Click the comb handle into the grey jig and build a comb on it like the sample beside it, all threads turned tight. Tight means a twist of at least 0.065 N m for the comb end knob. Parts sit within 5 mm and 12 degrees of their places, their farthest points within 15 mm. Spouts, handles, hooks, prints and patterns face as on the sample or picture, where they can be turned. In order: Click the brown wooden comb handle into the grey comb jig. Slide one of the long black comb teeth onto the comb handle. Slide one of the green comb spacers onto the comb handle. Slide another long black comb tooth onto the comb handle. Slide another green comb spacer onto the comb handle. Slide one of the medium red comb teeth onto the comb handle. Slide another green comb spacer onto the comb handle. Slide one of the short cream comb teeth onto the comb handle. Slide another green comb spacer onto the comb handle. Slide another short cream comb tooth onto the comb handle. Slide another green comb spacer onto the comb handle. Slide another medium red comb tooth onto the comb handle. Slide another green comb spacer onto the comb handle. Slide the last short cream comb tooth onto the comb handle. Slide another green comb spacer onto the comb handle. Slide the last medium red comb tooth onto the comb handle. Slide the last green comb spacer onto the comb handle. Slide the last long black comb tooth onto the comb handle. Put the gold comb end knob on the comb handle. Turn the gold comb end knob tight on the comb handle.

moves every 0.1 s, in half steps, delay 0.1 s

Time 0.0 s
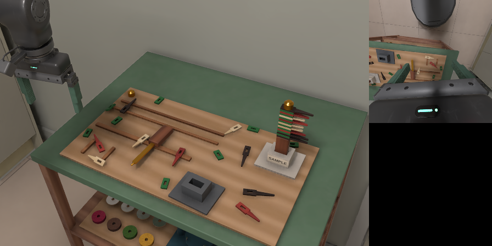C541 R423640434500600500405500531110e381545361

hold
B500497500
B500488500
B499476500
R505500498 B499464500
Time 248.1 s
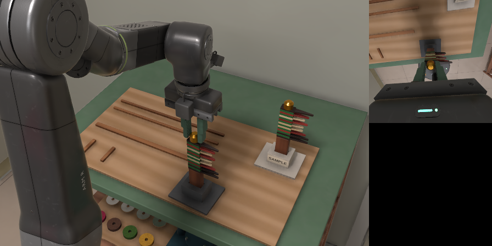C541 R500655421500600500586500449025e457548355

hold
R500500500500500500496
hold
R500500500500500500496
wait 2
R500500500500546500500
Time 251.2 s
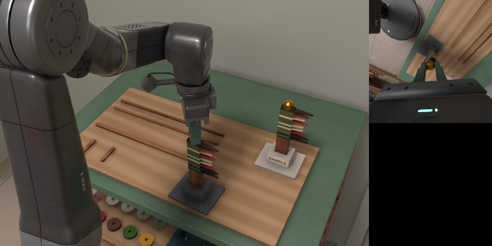C541 R500655421500600500494500600023e457548355

R500500500500594500500
R500500500500606500500
R499500498500604500500
R499500498500486500500
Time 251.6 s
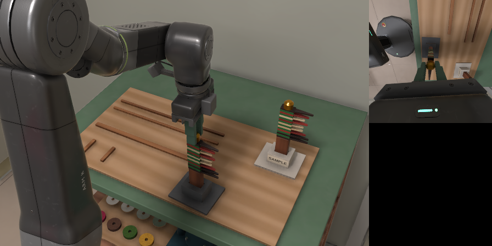C541 R500655421500600500560500580023e457548355

hold
hold
hold
hold
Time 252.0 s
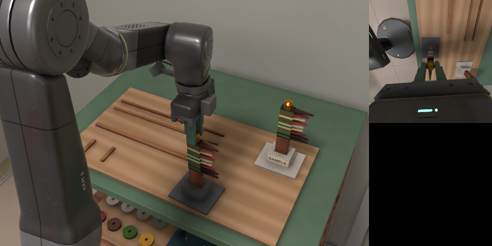C541 R500655421500600500546500589022e457548355

R500498500500500500490
hold
R499498498500506500500
R499498498500514500500
R499498498500518500500
R499498498500520500500
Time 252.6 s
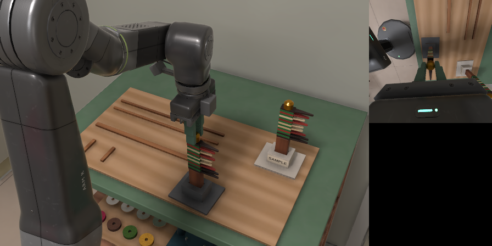C541 R500655421500600500552500585022e457548355

R499498498500520500500
R499498498500518500500
hold
R499498498500504500500
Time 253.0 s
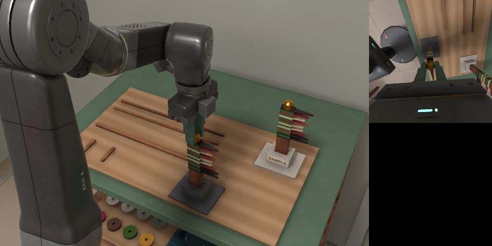C541 R500655421500600500563500578022e457548355

hold
hold
R500498500500512500500
R500498500500522500500
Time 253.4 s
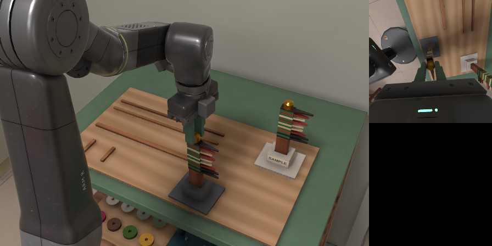C541 R500655421500600500565500576022e457548355

R499498498500526500500
R499498498500526500500
R499498498500518500500
hold
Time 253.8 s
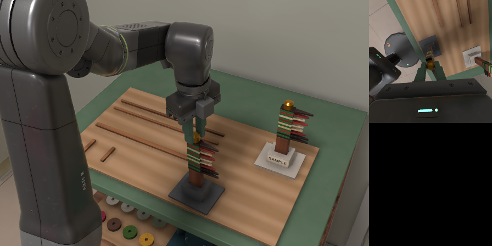C541 R500655421500600500578500563022e457548355

hold
R499500498500512500500
R500500500500524500500
R500500500500526500500
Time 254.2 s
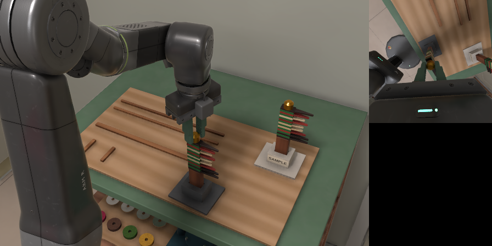C541 R500655421500600500582500557022e457548355

R499500498500526500500
hold
R500498500500506500500
hold
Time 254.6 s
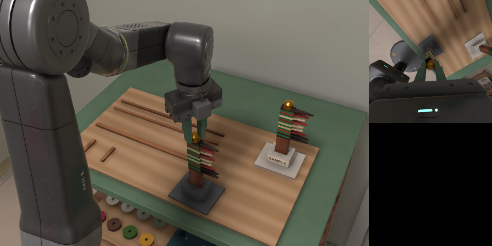C541 R500655421500600500589501546022e457548356

hold
R499498498502506499500
R499498498502510499500
R499498498500510500500
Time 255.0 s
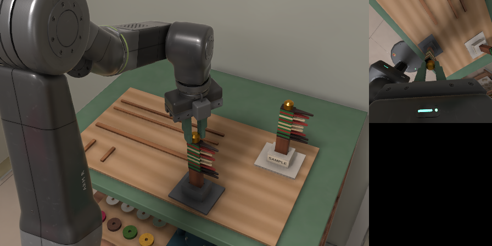C541 R500655421500600500590500543022e457548355

R500500500500510500500
hold
hold
R499500498500502500510
